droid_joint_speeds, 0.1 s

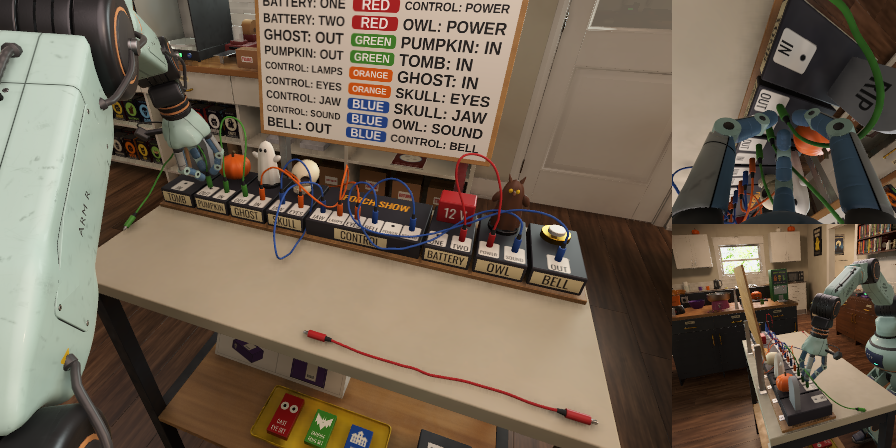R joints -33 43 59 -18 58 45, 589 335 100, 27 -2 -96, 96 -8 27, 19, tips 0 -17 147, 16 10 147, -14 8 147. Torso joints 201. Base. Camera -41 -224 491, 77 30 -56, 36 -93 0

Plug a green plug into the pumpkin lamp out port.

[0.09, 0.23, -0.53, 0.31, 0.47, -0.36, 0.87, 0.000, 0.000, 0.000, 0.000, 0.000, 0.000, 0.000, 0.000, 0.000, 0.000, 0.000, 0.000, 0.00]
